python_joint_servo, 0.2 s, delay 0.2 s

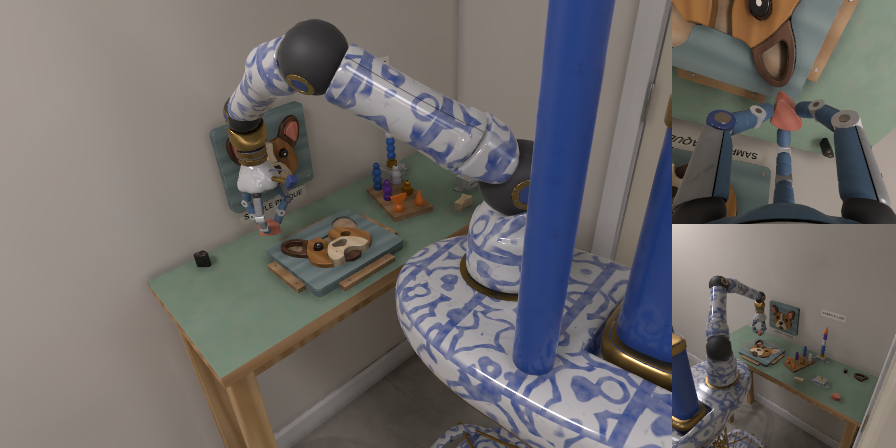R joints -46 50 -48 89 41 60 -88, 561 136 88, 0 0 -100, 27 96 0, 28, tips 0 -21 146, 20 12 146, -19 11 146. Torso joints 579. Base. Camera -245 599 622, 66 -54 -52, -68 -72 -12
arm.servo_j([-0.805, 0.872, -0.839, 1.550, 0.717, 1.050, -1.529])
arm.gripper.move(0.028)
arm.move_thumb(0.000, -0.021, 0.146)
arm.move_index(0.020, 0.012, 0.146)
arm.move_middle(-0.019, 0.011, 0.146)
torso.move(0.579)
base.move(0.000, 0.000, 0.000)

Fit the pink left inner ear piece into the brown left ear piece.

arm.servo_j([-0.914, 0.854, -0.970, 1.736, 0.819, 1.022, -1.114])
arm.gripper.move(0.014)
arm.move_thumb(0.000, -0.015, 0.144)
arm.move_index(0.012, 0.007, 0.142)
arm.move_middle(-0.011, 0.007, 0.143)
